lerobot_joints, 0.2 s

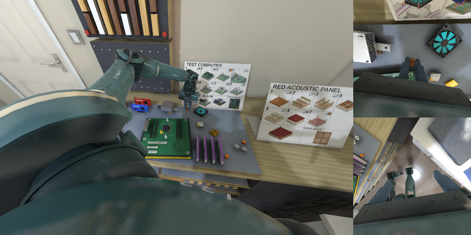R joints 120 60 -98 123 -67 97 -116, 348 -228 309, 0 0 -100, 0 -100 0, 110. L joints 93 53 -118 69 -79 67 -141, 528 418 69, 0 1 -100, 42 -91 0, 14. Torso joints 434. Base. Head 46 44. Camera 86 59 545, 50 51 -70, 72 -69 0
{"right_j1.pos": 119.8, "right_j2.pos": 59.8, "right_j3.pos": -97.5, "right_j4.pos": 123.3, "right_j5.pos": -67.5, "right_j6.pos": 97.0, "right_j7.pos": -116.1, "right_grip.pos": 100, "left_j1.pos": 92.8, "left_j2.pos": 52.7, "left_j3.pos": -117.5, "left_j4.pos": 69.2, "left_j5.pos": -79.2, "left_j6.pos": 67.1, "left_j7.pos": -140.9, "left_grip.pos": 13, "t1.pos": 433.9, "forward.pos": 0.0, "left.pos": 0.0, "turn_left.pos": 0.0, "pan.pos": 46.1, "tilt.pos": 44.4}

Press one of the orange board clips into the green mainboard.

{"right_j1.pos": 119.8, "right_j2.pos": 59.8, "right_j3.pos": -97.6, "right_j4.pos": 123.4, "right_j5.pos": -67.5, "right_j6.pos": 97.0, "right_j7.pos": -116.0, "right_grip.pos": 100, "left_j1.pos": 94.6, "left_j2.pos": 56.8, "left_j3.pos": -118.3, "left_j4.pos": 79.6, "left_j5.pos": -82.7, "left_j6.pos": 66.7, "left_j7.pos": -143.5, "left_grip.pos": 0, "t1.pos": 433.9, "forward.pos": -0.1, "left.pos": 0.0, "turn_left.pos": 0.0, "pan.pos": 46.0, "tilt.pos": 44.4}
